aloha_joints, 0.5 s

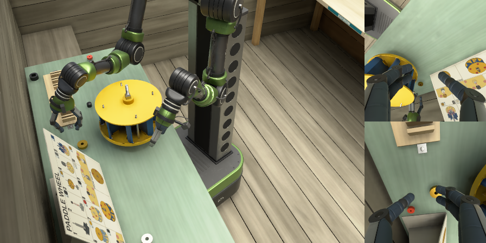R joints -20 20 93 -20 -78 -139, 621 -50 88, 4 12 -99, -94 35 0, 42, tips 0 -30 146, 12 29 147, -12 29 147. L joints 22 0 140 10 -97 -160, 445 300 203, 17 -29 -94, 87 50 0, 51, tips 0 35 145, 12 -34 146, -12 -33 147. Torso joints 589. Base. Camera 978 1082 1230, -45 -54 -71, -77 64 -1
[0.393, -0.005, 2.448, 0.178, -1.687, -2.797, 0.41, 0.000, 0.035, 0.145, 0.012, -0.034, 0.146, -0.012, -0.033, 0.147, -0.349, 0.347, 1.627, -0.357, -1.361, -2.431, 0.33, 0.000, -0.030, 0.146, 0.012, 0.029, 0.147, -0.012, 0.029, 0.147, 0.589, 0.000, 0.000, 0.000]

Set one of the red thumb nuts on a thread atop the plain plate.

[0.394, -0.006, 2.449, 0.180, -1.687, -2.797, 0.41, 0.000, 0.035, 0.145, 0.012, -0.034, 0.146, -0.012, -0.034, 0.147, -0.425, 0.690, 0.989, -0.360, -1.066, -2.555, 0.33, 0.000, -0.030, 0.146, 0.012, 0.029, 0.147, -0.012, 0.029, 0.147, 0.589, 0.000, 0.000, 0.000]
